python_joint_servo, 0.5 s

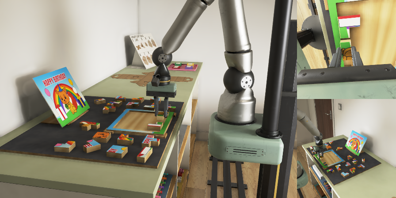R joints -29 6 -14 142 3 32 103, 331 85 860, 0 0 -100, 100 0 0, 24. Torso joints 443. Camera 124 1250 1242, 21 -94 -26, -98 -22 0
arm.servo_j([-0.512, 0.109, -0.236, 2.471, 0.050, 0.562, 1.803])
arm.gripper.move(0.024)
torso.move(0.443)

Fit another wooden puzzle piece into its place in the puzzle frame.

arm.servo_j([-0.510, 0.123, -0.235, 2.474, 0.055, 0.548, 1.798])
arm.gripper.move(0.015)
